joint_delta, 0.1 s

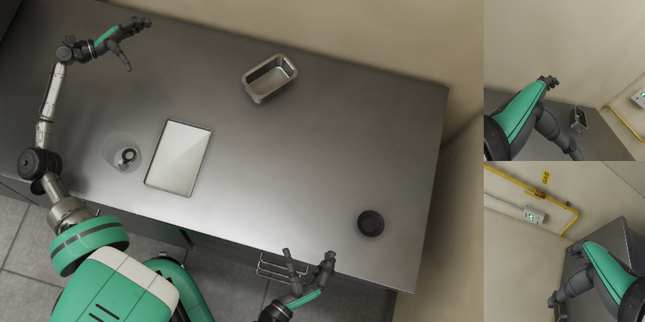R joints 57 53 -28 137 27 -58 153, 543 -95 307, 54 83 13, 83 -50 -27, 96, tips 15 -12 123, 21 106 124, 4 106 125, -13 107 122, -28 104 102. L joints -31 69 71 68 138 -58 12, 443 675 235, 68 -71 -20, -73 -67 -10, 96, tips 15 32 110, 21 -126 111, 4 -127 112, -13 -127 108, -29 -120 89. Torso joints 171. Camera 324 -159 1481, 16 28 -95, 87 -48 0

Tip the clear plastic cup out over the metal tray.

R499500500500499501500500 L488432514537507431471500t500500500m500500500l499498498
